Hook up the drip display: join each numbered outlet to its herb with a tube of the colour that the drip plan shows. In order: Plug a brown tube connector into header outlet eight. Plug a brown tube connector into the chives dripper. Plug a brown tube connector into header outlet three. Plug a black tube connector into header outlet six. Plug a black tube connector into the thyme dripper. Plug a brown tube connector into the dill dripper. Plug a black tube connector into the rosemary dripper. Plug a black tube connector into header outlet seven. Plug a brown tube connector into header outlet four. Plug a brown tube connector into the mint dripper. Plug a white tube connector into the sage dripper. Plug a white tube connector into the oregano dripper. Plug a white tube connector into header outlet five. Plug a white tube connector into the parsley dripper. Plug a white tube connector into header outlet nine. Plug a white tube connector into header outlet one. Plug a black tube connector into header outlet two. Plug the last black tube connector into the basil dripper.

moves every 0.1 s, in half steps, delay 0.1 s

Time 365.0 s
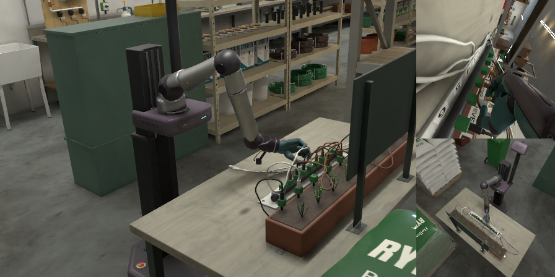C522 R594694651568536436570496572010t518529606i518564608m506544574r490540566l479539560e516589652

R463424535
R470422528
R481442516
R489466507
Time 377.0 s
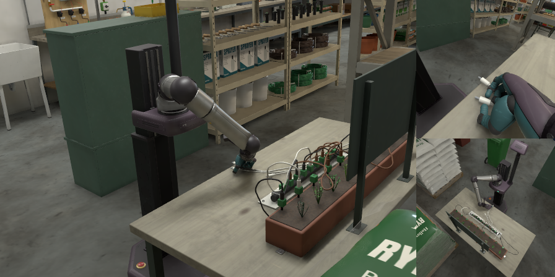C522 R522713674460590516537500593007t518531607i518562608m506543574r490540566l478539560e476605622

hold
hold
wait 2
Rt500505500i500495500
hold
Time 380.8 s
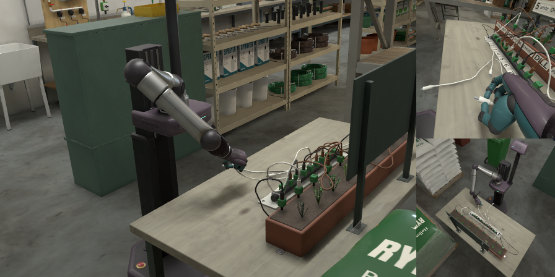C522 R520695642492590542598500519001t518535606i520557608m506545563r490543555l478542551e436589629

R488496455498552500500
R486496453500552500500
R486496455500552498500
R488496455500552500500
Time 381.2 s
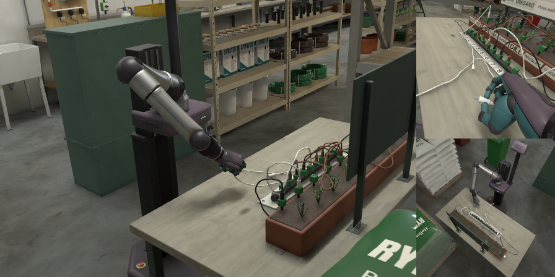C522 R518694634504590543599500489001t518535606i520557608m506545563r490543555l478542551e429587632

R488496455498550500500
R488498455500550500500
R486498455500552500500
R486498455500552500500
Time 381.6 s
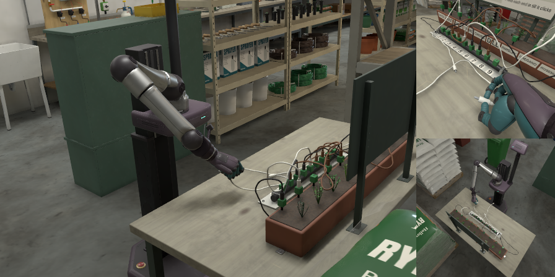C522 R516694625518590539591500458001t518535606i520557608m506545563r490543555l478542551e422586635

R486496455498552500500
R486496455498552500500
R486496457498552500500
R486496457500552500500
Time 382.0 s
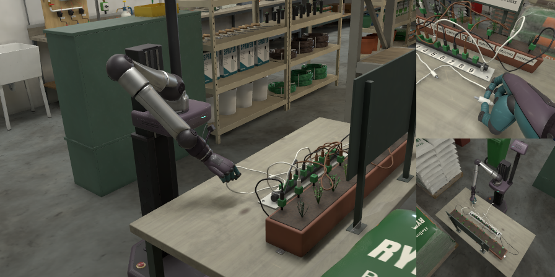C522 R515694618527590533577500437001t518535606i520557608m506545563r490543555l478542551e420585637

R486498457500552500500
R484498456500552500500
R484498456498552500500
R483498458498552500500t501508496i500492495
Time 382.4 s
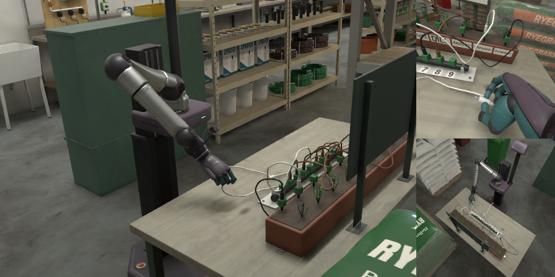C522 R513694610536590524556500417001t518535606i520557608m506545563r490543555l478542551e418585638

R481498458500552500500
R481498458500552500500i501492496
R481498458500552500500
R481498458500552502500
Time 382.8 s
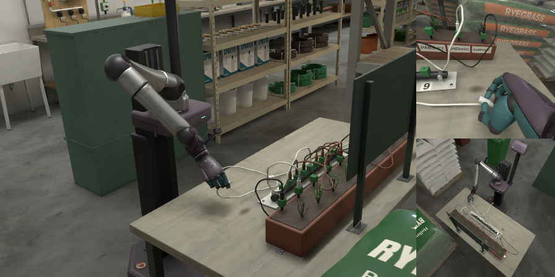C522 R510693603541590513529500404001t518535606i518557608m506545563r490543555l478542551e418586638

R481498458500550502500e519502488
R481498460498550502500e523504486
R479498460498552500500e521508486
R479498460498552500500e527506484
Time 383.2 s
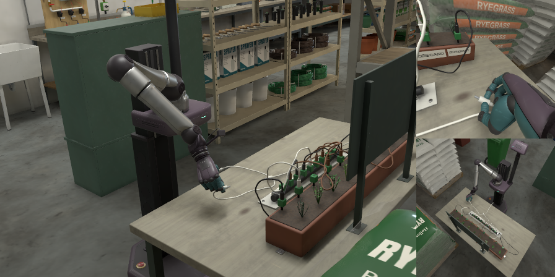C522 R507693594543590499497500400001t518535606i519557608m506545563r490543555l478542551e422586635

R479498460500552500500e529506484
R477498460500552502500e532506483
R477498460500552502500e532508483
R477498460500552502500
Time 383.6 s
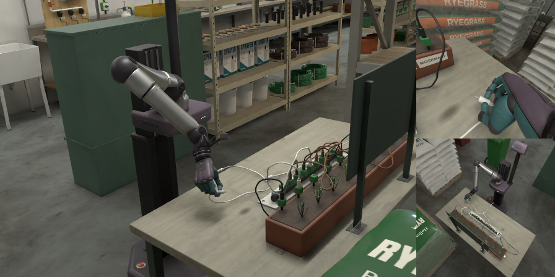C522 R504693588542590488472500404001t518535606i519557608m506545563r490543555l478542551e425587633

R477498460500552500500t501510495i501490494
R477498462500552500500
R477498462500552500500t502511494i503489493
R479498462500552502500e532518481
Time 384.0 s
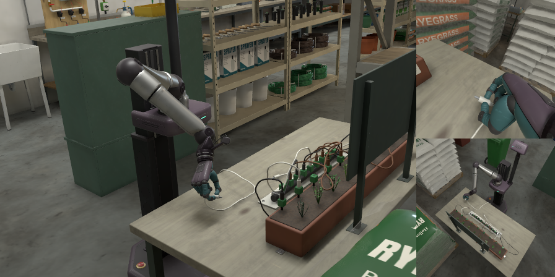C522 R500693580536590477445501416001t518535606i518557608m506545563r490543555l478542551e430588631

R479500460500552502500t501512493i502488492
R479500460500552500500t501511494i495490493
R477498460500552500500t502508496i495493496
R475498458500552500500i501493496
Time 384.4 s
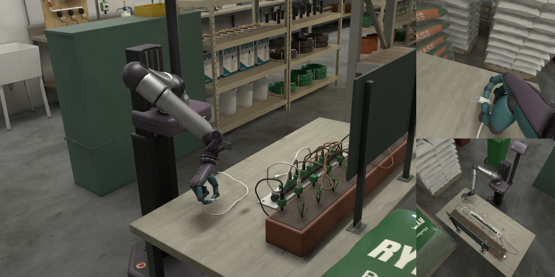C522 R496693573528590468423500436001t517535606i519557608m506545563r490543555l478542551e436592627

R474498452500550502500t502509496i502492495
R469498443500550502500
R463498435500546500500e524538482
R460498430498538500500
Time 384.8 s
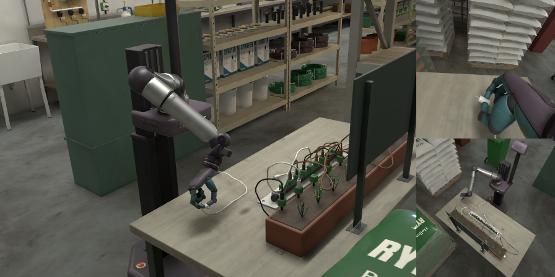C522 R491693565517591461408500460001t519535606i519557608m507545563r490543555l478542551e441596625

R463498437498526500500
R474498456
hold
hold
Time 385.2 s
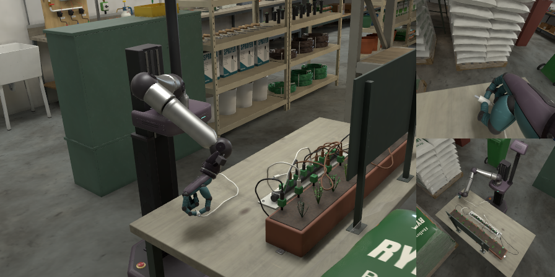C522 R485693554510590458403500477001t519535606i519557608m506545563r490543555l478542551e443601623

hold
hold
hold
hold
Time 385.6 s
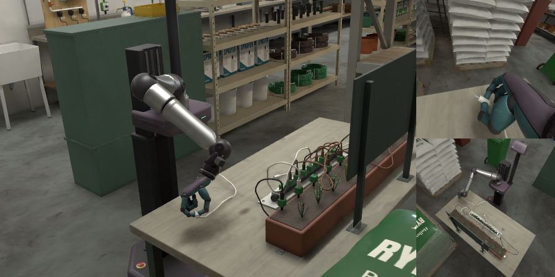C522 R484693553510590458403500478001t519535606i519557608m507545563r490543555l478542551e443601623

hold
hold
hold
hold
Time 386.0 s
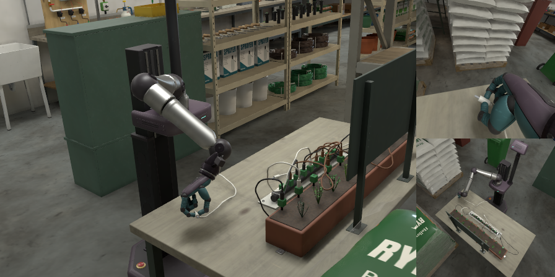C522 R484693553510590458403500477001t519535606i519557608m507545563r490543555l478542551e443601623

hold
hold
hold
hold
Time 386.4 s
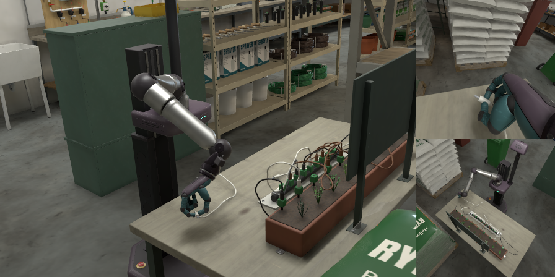C522 R484693553510590458403500477001t519535606i519557608m507545563r490543555l478542551e443601623

hold
hold
hold
hold
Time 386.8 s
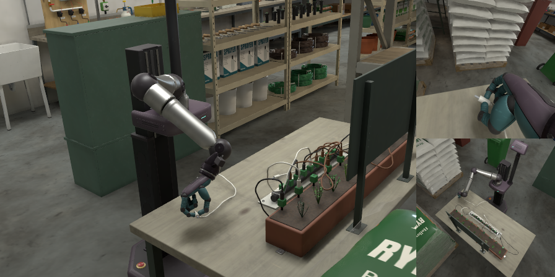C522 R484693553510590458403500477001t519535606i519557608m507545563r490543555l478542551e443601623

hold
hold
hold
hold
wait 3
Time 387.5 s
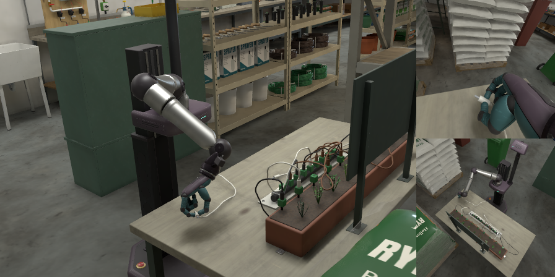C522 R484693553510590458403500477001t519535606i519557608m507545563r490543555l478542551e443601623

hold
hold
hold
Rt500508496i501491495
hold
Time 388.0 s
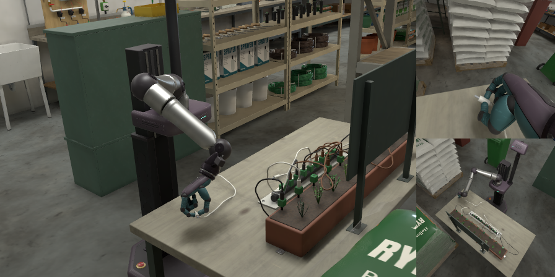C522 R484693553510590458403500477001t519535606i519557608m507545563r490543555l478542551e443601623

hold
hold
R504472498
R510442497
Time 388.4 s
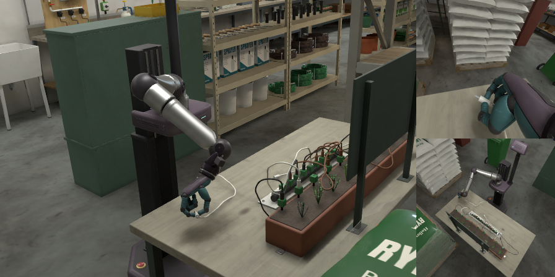C522 R484693553510590458403500477001t518535606i518557608m507545563r490543555l478542551e443601623

R517406493496498504500
R521384494491494507500e506442521
R523372492487490515500
R523366492482488519500
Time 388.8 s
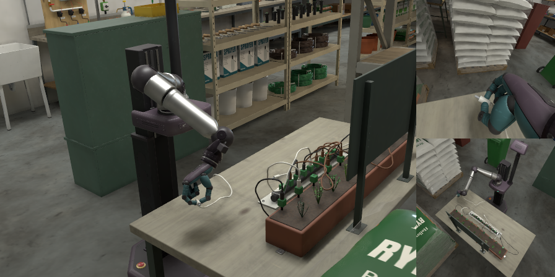C522 R487679552508589456403497476001t518535606i518557608m507545563r490543555l478542551e443594625

R523364492480486520500
R523362492480486520500
R523362492484486519500e513438533
R521362494489486515500e507442535
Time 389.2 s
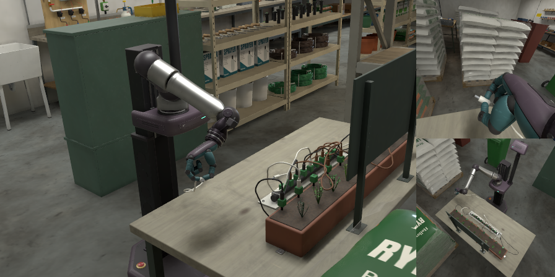C522 R490657550502585447406484469001t518535606i518557608m507545563r490543555l478542551e447583630

R520362496493486509500e501444538
R518360498498486506500e497444542
R518360498502484502500e493446542
R518358499508484499500e491452539
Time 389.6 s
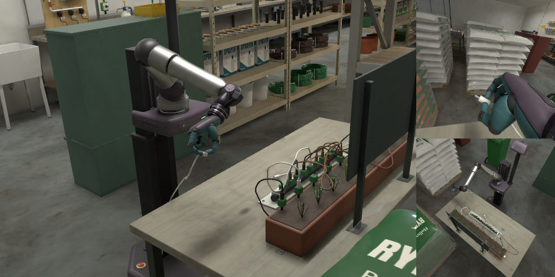C522 R494634548502583445410477463001t518535606i518557608m507545563r490543555l478542551e447573636

R516358501513484493500
R516358503517484489500
R516360503519484484500
R516362503522486482500
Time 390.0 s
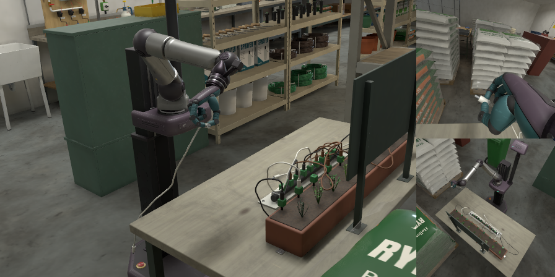C522 R497612548510587452413484453001t518535606i518557608m507545563r490543555l478542551e446565642

R514370503521488484500
R514382503517490485500
R512398503511492491500
R508418503
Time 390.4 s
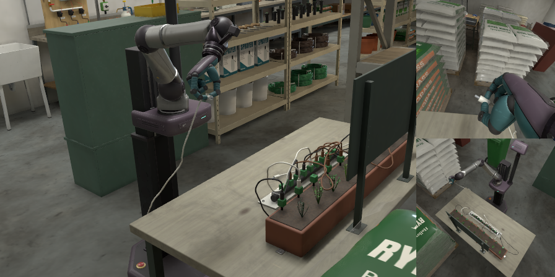C522 R500590549521591463416498446001t518535606i518557608m507545563r490543555l478542551e448562645

R506446504502498496500
R502472504
hold
hold
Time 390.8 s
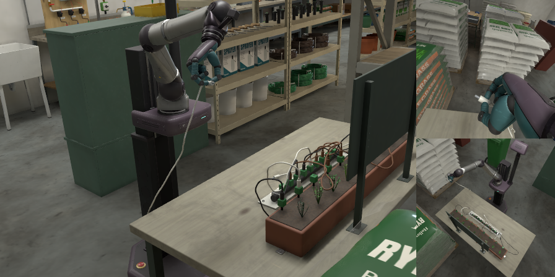C522 R501583549523591465416500446001t518535606i518557608m507545563r490543555l478542551e451562645

hold
hold
hold
hold
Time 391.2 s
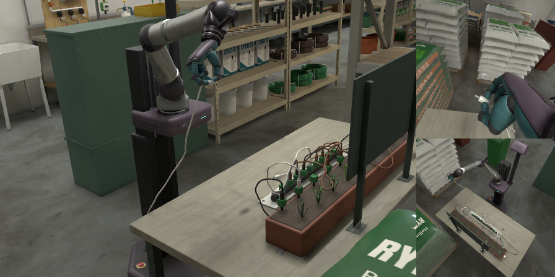C522 R501583549523591465416500446001t518535606i518557608m507545563r490543555l478542551e451562645

hold
hold
hold
hold
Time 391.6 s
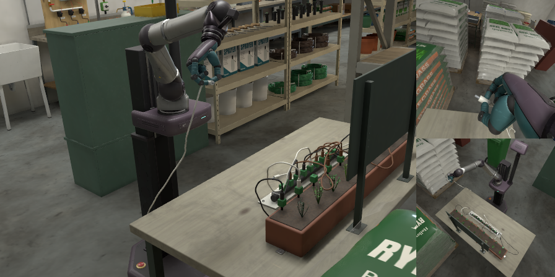C522 R501583549523591465416500446001t518535606i518557608m507545563r490543555l478542551e451562645

hold
hold
hold
hold
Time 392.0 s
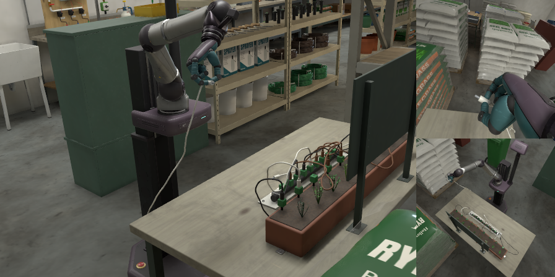C522 R501583549523591465416500446001t518535606i518557608m507545563r490543555l478542551e451562645

hold
R519488512500492500500
R538480521500484500500
R554474529500472500500
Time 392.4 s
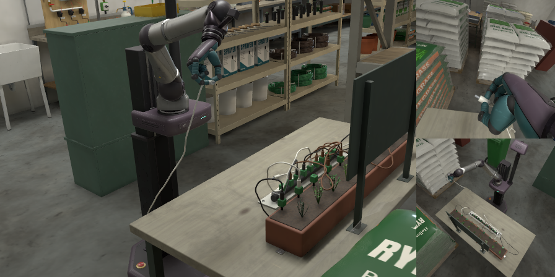C522 R502582550524591465417500444001t518535606i518557608m507545563r490543555l478542551e451562645

R556474531500462500500t499508496i502491494
R554474531500456500500
R552472528500454500500
R552474528500454500500
